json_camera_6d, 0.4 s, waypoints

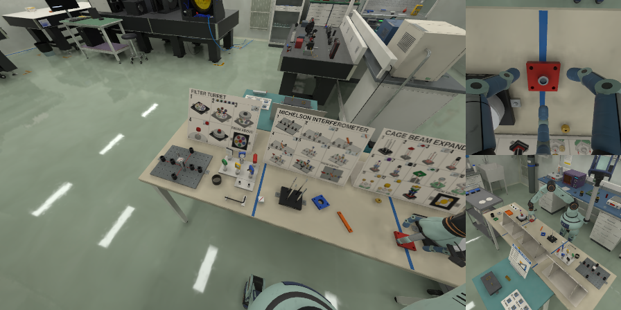R 693 322 603, 1 63 78, -67 -57 47, 80, tips 0 -48 146, 41 24 147, -41 24 146. Base. Camera 699, 0 -63 -78
{"arm": {"position": [0.693, 0.322, 0.603], "rotation": [-0.739, 0.528, -0.419, -0.674, -0.573, 0.467], "gripper": 0.080, "thumb": [0.000, -0.048, 0.146], "index": [0.041, 0.024, 0.147], "middle": [-0.041, 0.024, 0.146]}, "base": [0.000, 0.000, 0.000]}

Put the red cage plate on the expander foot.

{"arm": {"position": [0.693, 0.337, 0.622], "rotation": [-0.741, 0.526, -0.417, -0.671, -0.574, 0.469], "gripper": 0.080, "thumb": [0.000, -0.047, 0.147], "index": [0.041, 0.024, 0.146], "middle": [-0.041, 0.024, 0.146]}, "base": [0.000, 0.000, 0.000]}
